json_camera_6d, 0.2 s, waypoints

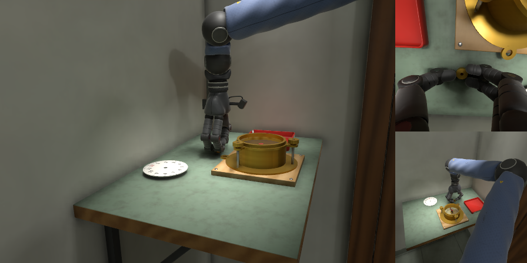R 66 53 912, 3 97 24, -42 23 -88, 18, tips 0 -22 158, 15 18 161, -15 20 160. Base. Camera 279, -3 -97 -23
{"arm": {"position": [0.066, 0.053, 0.912], "rotation": [0.906, 0.071, -0.417, -0.421, 0.229, -0.878], "gripper": 0.018, "thumb": [0.000, -0.022, 0.158], "index": [0.015, 0.018, 0.161], "middle": [-0.015, 0.020, 0.160]}, "base": [0.000, 0.000, 0.000]}

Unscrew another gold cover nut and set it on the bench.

{"arm": {"position": [0.066, 0.043, 0.909], "rotation": [0.908, 0.072, -0.412, -0.417, 0.230, -0.879], "gripper": 0.024, "thumb": [0.000, -0.024, 0.158], "index": [0.015, 0.023, 0.161], "middle": [-0.015, 0.022, 0.160]}, "base": [0.000, 0.001, -0.001]}
